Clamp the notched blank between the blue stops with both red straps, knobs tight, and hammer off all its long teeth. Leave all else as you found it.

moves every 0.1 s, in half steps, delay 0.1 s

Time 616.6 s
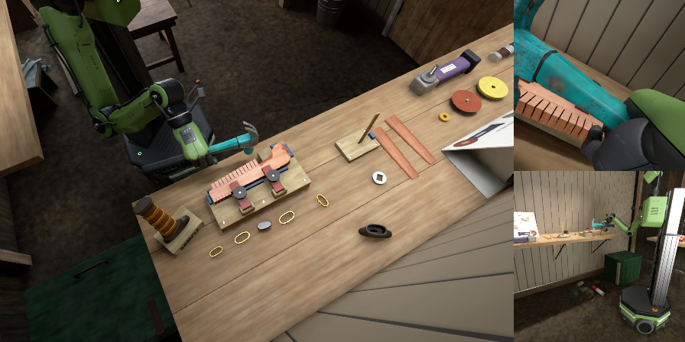C565 R464694343513599489542484411000t535565602i520541565m505538566r490537557e383687384

R506298516487512467500i501506493m500509496r499507495
R490200522478518451500
R457192541476520443500
R469342527488510468500
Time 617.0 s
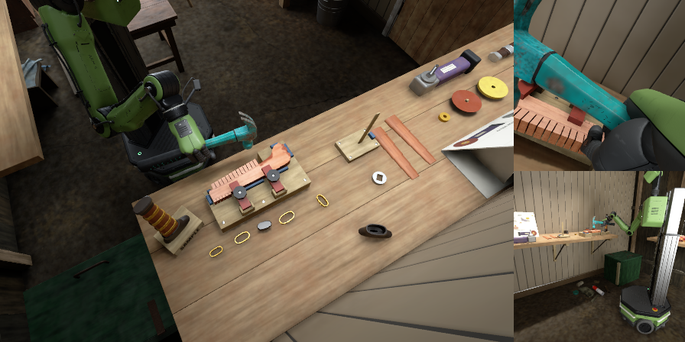C565 R464672345525595482535473410000t535565602i521541565m505539567r490537558e387682378

R515570493508494513500
R547748467523484547500m500509495
R530804470524480550500
R503768488520480538500
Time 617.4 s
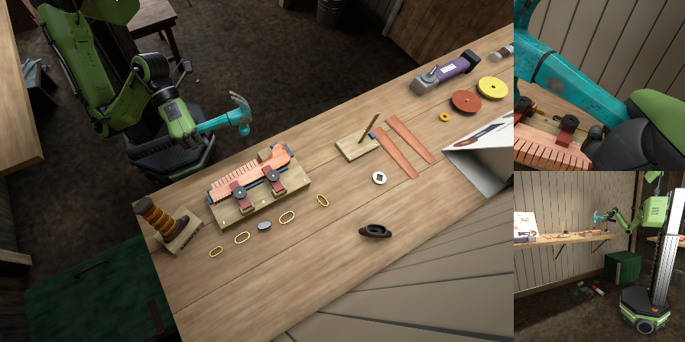C565 R464683344518597486538479410000t535565602i521541564m505539566r490537558e384686383

R495556507505494503500i500506494
R507326515489510470500
R490212518478518454500i500506494m500508495
R462186537476520443500
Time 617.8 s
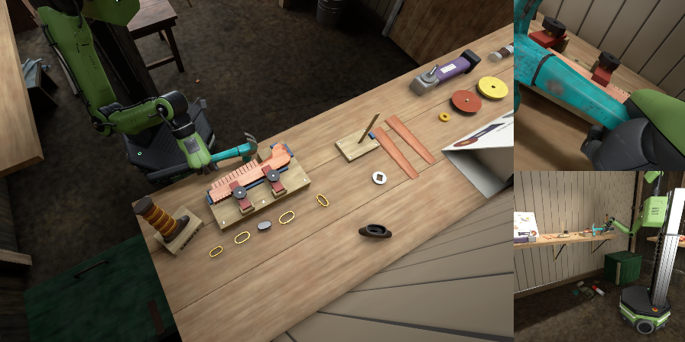C565 R464683344519597485539479410000t535565602i521541564m505539566r490538558e386682379

R460298533486512461500
R506522502503498502500
R546718468521486541500
R535802466525480551500r500506494
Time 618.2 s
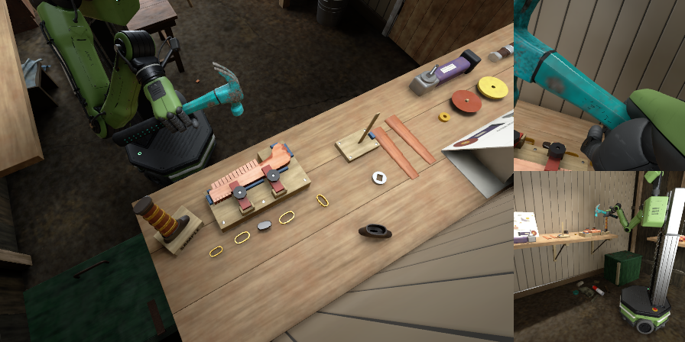C565 R462663347530593479531469410000t535565602i520541564m505539565r490538558e387682379

R507794483522480542500m501509495
R495604504507492512500
R505362513491508477500
R503264509485514465500
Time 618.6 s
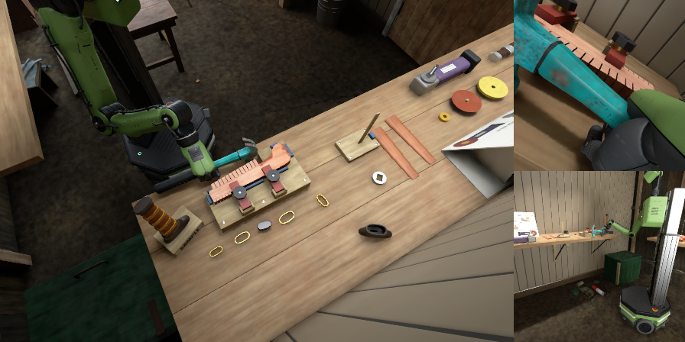C565 R463701344511599491543487411000t535565602i521541564m506539565r490538558e383687384

R498286513486512464500e548446451
R490370515490508476500e536472469
R493438510e525494485
hold
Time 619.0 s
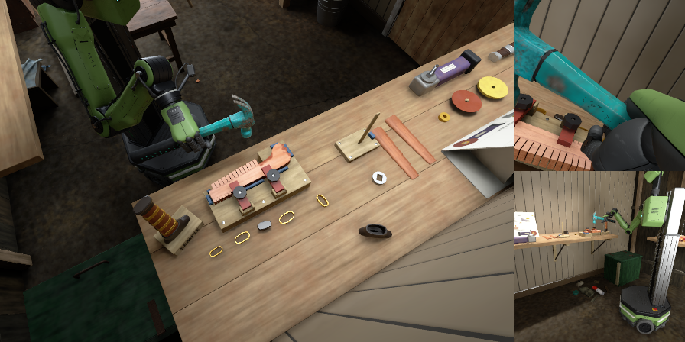C565 R463665346529594480532470410000t535565602i521541563m506539564r490537558e389680377

Rm500509497
Ri500507495
R498504496501500498500m499509497
R495520482502502504500
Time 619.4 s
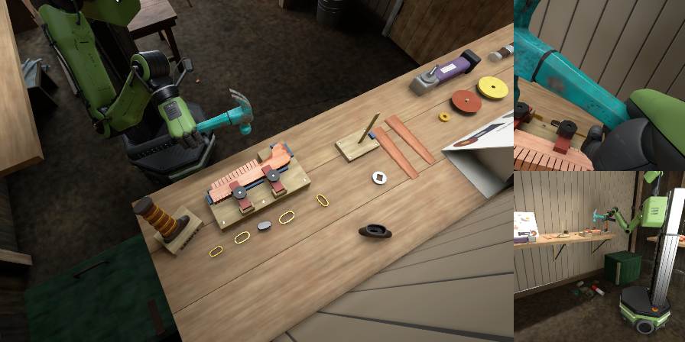C565 R463664345528594479532470410000t535565602i520541564m506539565r490537559e389679376

R487538469500504510500e477500494
R481548460499506512500
R480556462501506513500
R485548465502504511500
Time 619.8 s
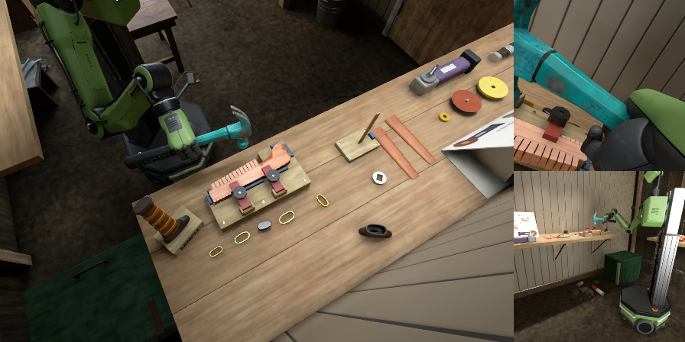C565 R459673337519596478532473409000t535565602i520541564m505539565r490538559e383679375

R489548480504502508500
R497542493505500503500
R502530501504498501500
hold
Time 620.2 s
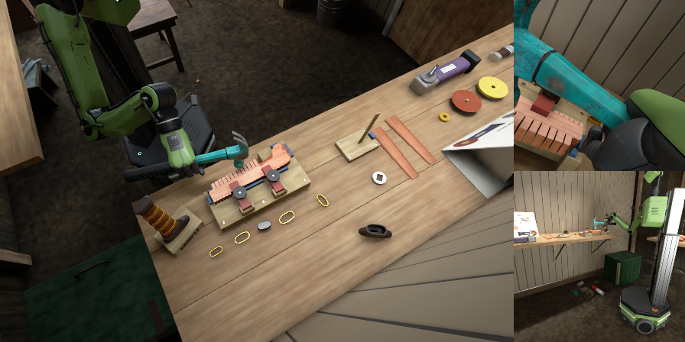C565 R457683333511597479532477408000t535565602i520541564m505539565r490538559e380680375

R504498505m501509496
hold
R504496505i501506494
R500450510497500491500
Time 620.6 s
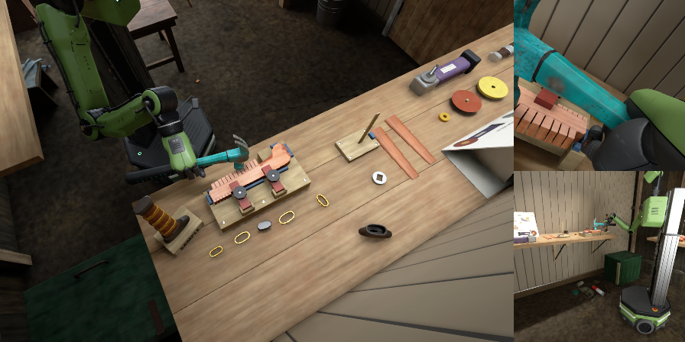C565 R457685333511597480533477408000t535565602i520541564m506539565r490538559e380681376

R492368519487504479500
R479306531479506471500
R459298545477506470500
R460348541483504476500m499509497r499506493
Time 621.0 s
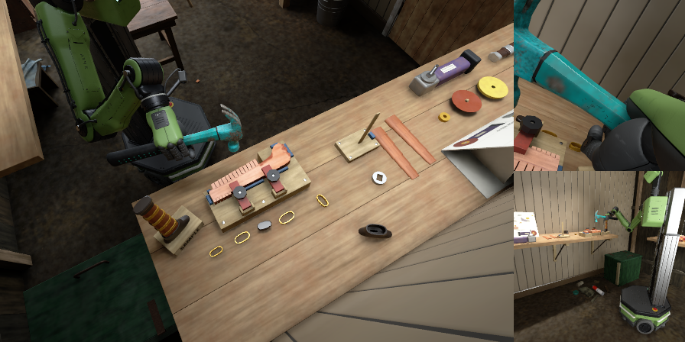C565 R454657336522592468526463411000t535565602i521541564m506539565r490537559e382674370

R478422521
R511544495507498505500e494520513
R541676472526494523500
R549772461537492535500e474596567
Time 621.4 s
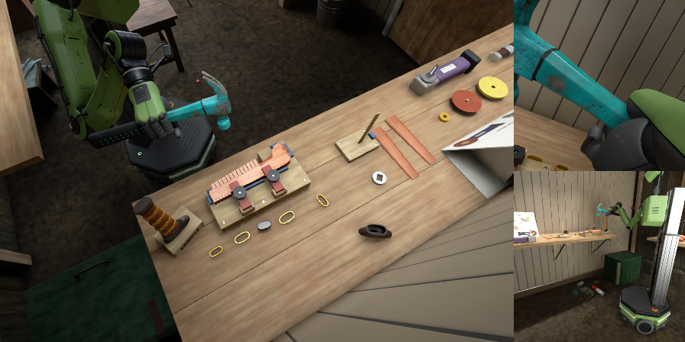C565 R453659337521593469527464411000t535565602i521541563m505539565r490537559e381673370

R526800469536492532500i500507495e467588572
R501782491531492526500e473580568
R495584507510496507500r500506492
R498494489498500503500
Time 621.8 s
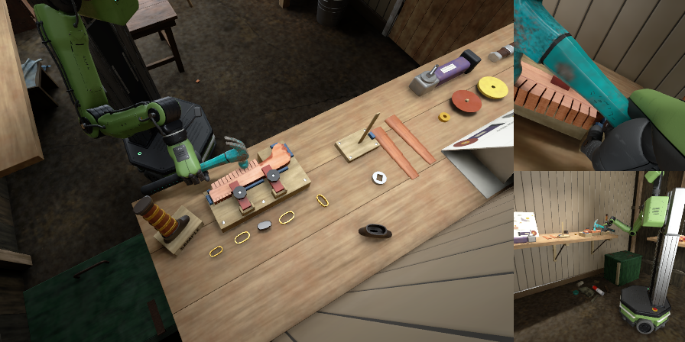C565 R458695336517597485531480407000t535565602i521542564m505540566r490538564e378684380

Rr500506487
Rr500505488
Rm500509496
hold
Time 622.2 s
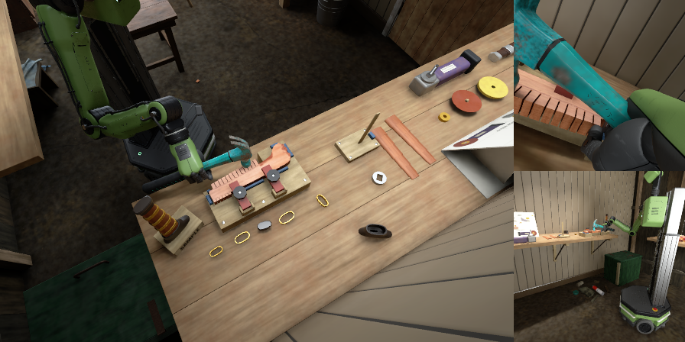C565 R460694335519597484531479407000t535565602i520542563m505539565r490538562e377684379

R483504486
R482506488r499505488
hold
R484506489
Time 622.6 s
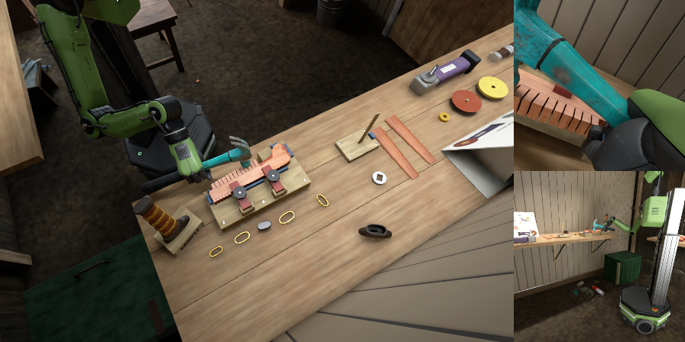C565 R460694335518597483531478407000t534565602i520542563m506539564r490537562e377684379

hold
R485506490r499505488
Rr499505487
hold
hold
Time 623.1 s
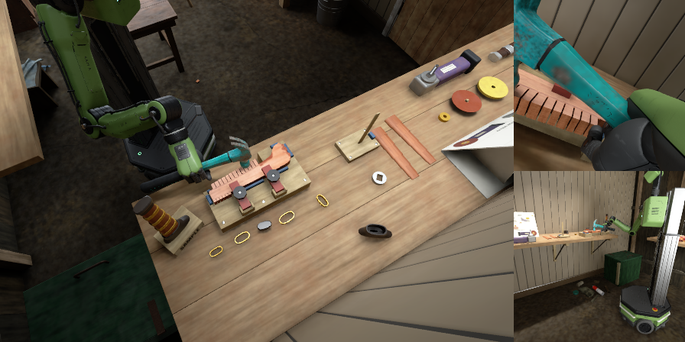C565 R460694335518597483531478407000t535565602i520541562m506539564r490537561e377684379

hold
Ri501507496r500505487
hold
Rm500510498
hold
Ri500507497
Rr499505487
Rm499510498
hold
hold
hold
Rr499505486
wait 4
Rm500511499r500505486
hold
hold
hold
Ri500508497
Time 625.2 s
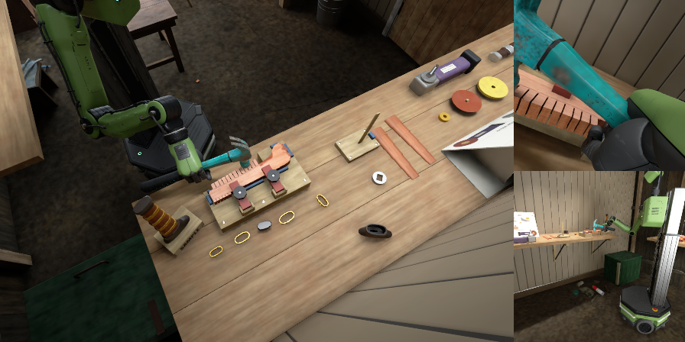C565 R460694335518597483531478407000t535565602i520541563m505539564r490537561e377684379

hold
Rm499511499
hold
hold
Rr499505485
hold
hold
hold
hold
hold
Ri501508497
hold
hold
hold
hold
hold
hold
hold
hold
hold
hold
hold
hold
hold
hold
hold
hold
hold
hold
hold
Ri500508497
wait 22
Rm500511500
hold
hold
hold
hold
Rm499511499
hold
hold
hold
R485486490499500509500
R486462493497502508500
R485430494493502503500
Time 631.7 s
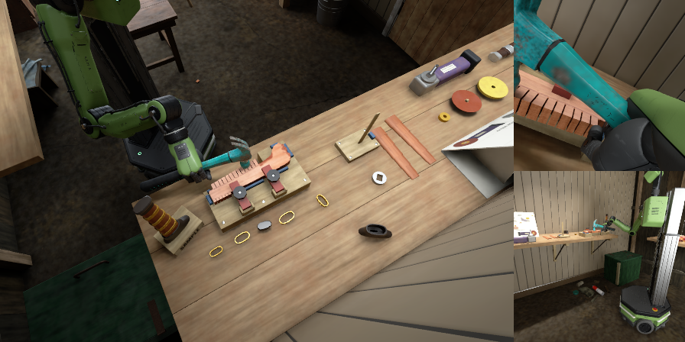C565 R460692335517597483532478408000t535565602i520541563m505539565r490537560e378683378

R480402501492504494500
R485390511490504490500e519470476
R490398518491502489500
R495424518494502491500e524488483
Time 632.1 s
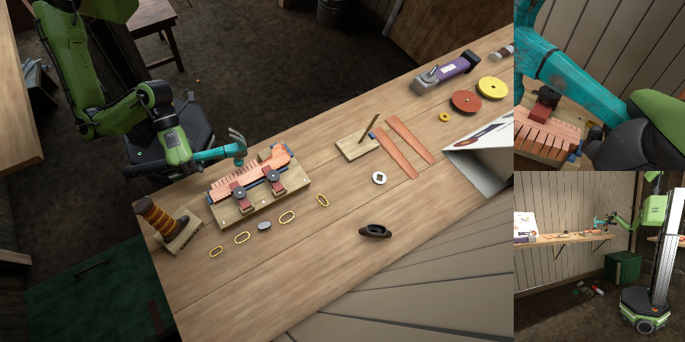C565 R456674335518595476528471408000t534565602i521542564m505539564r490537558e379677373

R495438511496502492500e522490486
R493468510i500507496r500506489
hold
Ri500507495
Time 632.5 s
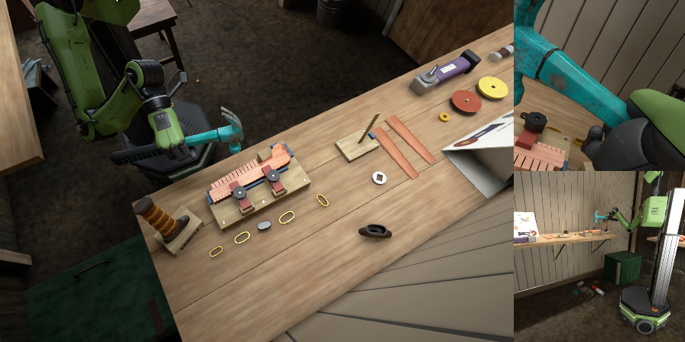C565 R455664336520594472526468409000t534565602i521542564m505539564r491537558e382675371

Rr499506490
R503488507502500494500
R497446515498504482500
R489400524494508469500
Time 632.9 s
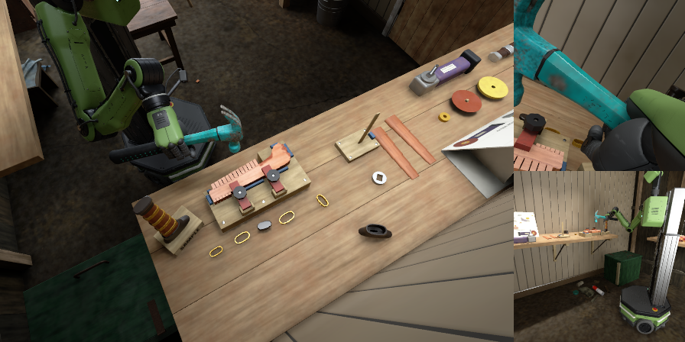C565 R455660337523593471524466409000t534565602i520542564m505539564r490537558e383674370

R481378531493510464500r499506491
R476390532495510465500
R485432521497506476500i500506494m500511499
R498492506502502494500
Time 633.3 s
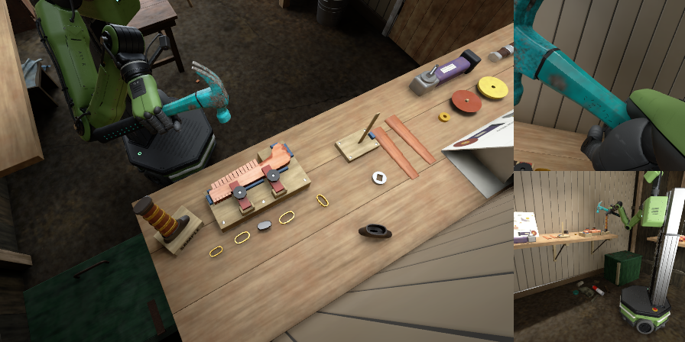C565 R451639342540584465510457410000t534565602i520541564m505539564r490537558e386667366

R527614482515494525500
R546726461528486548500r500506491
R534794460534482560500
R506804477533480554500r500506492
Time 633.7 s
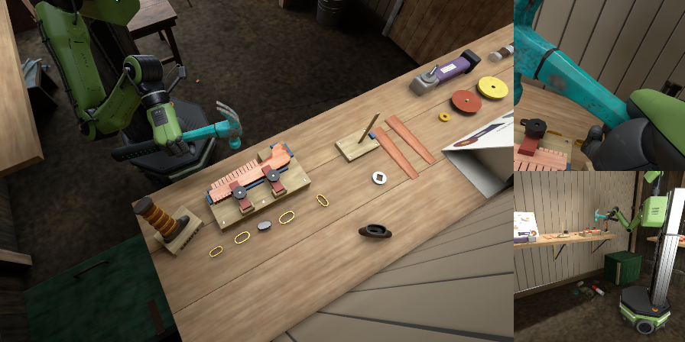C565 R456679336515597481526477406000t534565602i520541564m505539564r490537558e381679375

R491694499520486531500
R493478510499500497500i501506495
R502498487501500503500r499506486 B500500501
Rr499505488e500494493
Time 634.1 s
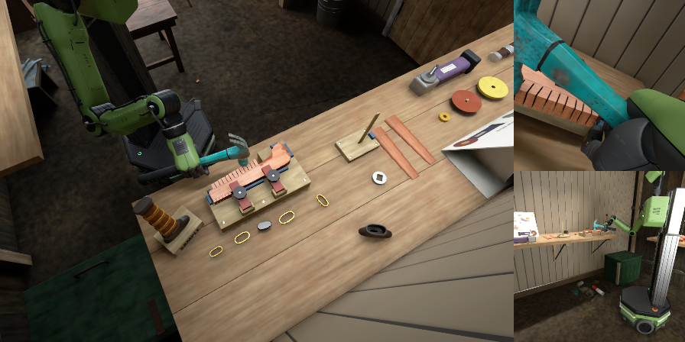C565 R460692337517598487528483406000t534565602i521542564m506539565r491538560e379683380

R489524488e503506499
R475510490500498514500m500510498r499505488e504512491
Re505510489
R481514485
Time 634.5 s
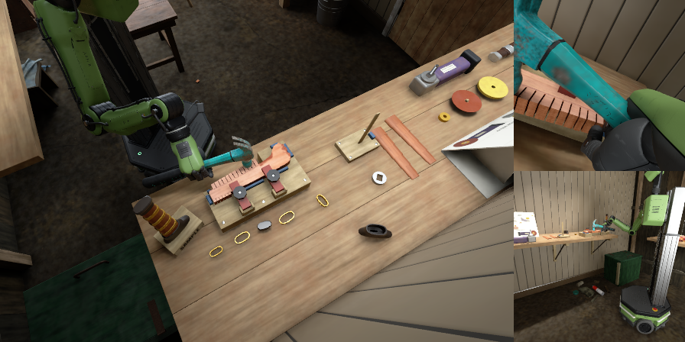C565 R461694337518598488529483406000t534565602i521542563m506539565r490537560e379683381

Ri500506495
R481506489500500514500m499510497e505508489
R482488488498500513500
R482464488496500509500r499505488
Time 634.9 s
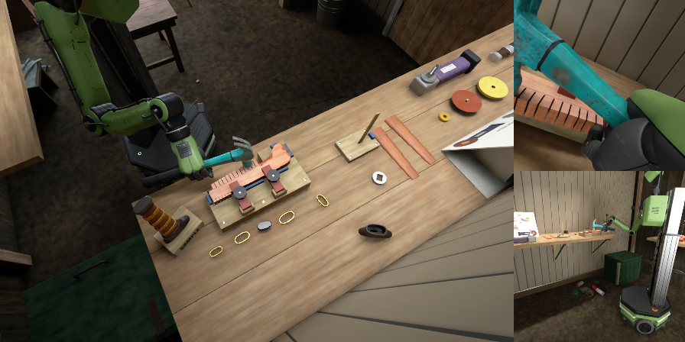C565 R461693337518598487529482406000t534565602i521542563m506539565r490537560e379683381

R480432491492502504500i499506495
R484408499491502496500
R490394508490502490500
R491402513492502490500
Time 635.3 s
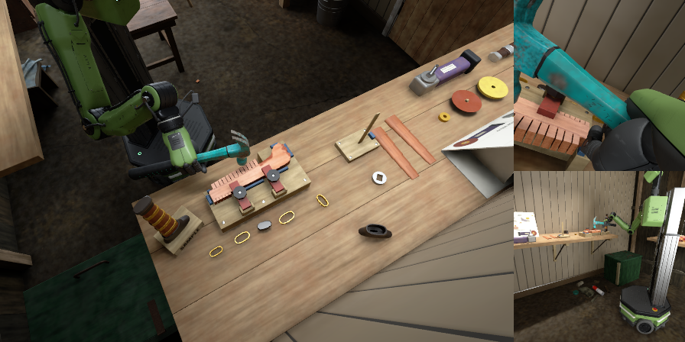C565 R458680335517597481527477406000t534565602i520541563m505539564r490537558e381680376

R492424512494502491500
R492448509497502493500m499511499
R495472507r499506491
Ri501507495
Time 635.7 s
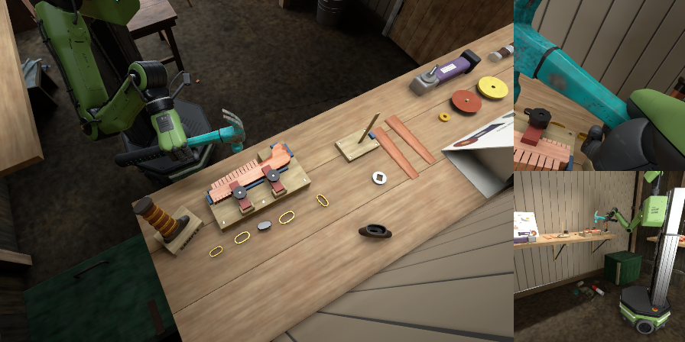C565 R456666337520595476524472407000t534565602i520541563m505539564r490537558e384675372

hold
hold
R512490503494488501500m500511500
R521482502487476508500
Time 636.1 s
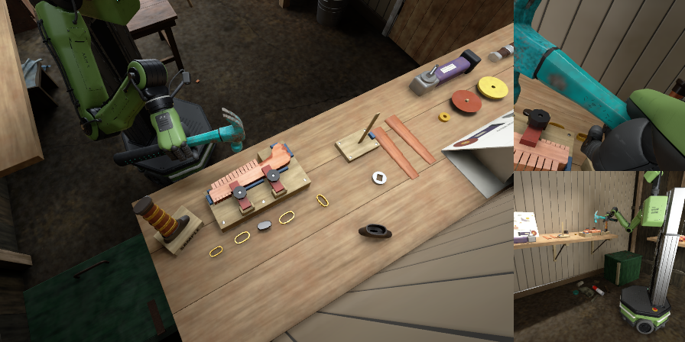C565 R457665337519595475527471408000t534565602i521541563m505539564r490537558e384675372

R530474501480466515500r499506492
R538472502475460519500m500511500
R539470503469456520500
R541470504466456521500i500507495
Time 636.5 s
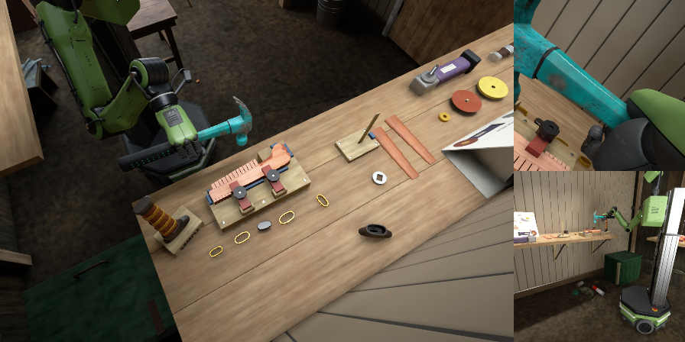C565 R463660335513592462555462426000t534565602i521541563m505539564r490537559e388675373

R543470505466458521500
R543474508466460521500r500506492
R545474509465462520500
R548474508464462521500
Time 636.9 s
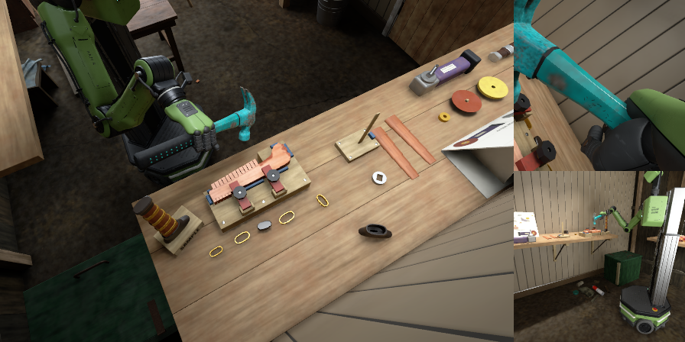C565 R471655334511581443580459457000t534565602i520541563m505539564r490537559e393676376

R548474508463464523500m500511499
R549474509463466523500
R549476509460468523500
R548476508460470523500
